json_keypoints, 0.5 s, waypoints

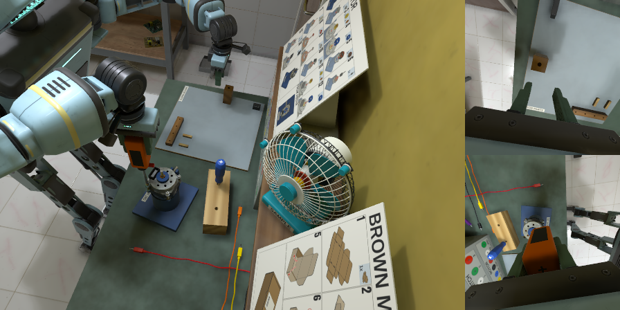R 424 -133 308, 1 0 -100, -97 -24 -1, 42. L 466 377 132, 0 0 -100, 9 -100 0, 40. Base. Camera 728 -528 943, -11 58 -81, 95 30 9
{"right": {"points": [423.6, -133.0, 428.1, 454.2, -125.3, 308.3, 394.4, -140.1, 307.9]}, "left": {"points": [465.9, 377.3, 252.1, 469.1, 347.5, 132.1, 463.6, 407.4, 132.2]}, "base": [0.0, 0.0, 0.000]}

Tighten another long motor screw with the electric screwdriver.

{"right": {"points": [423.7, -132.7, 420.0, 448.1, -126.7, 300.1, 400.4, -138.6, 299.9]}, "left": {"points": [465.9, 377.3, 251.8, 469.1, 347.5, 131.8, 463.6, 407.4, 131.8]}}
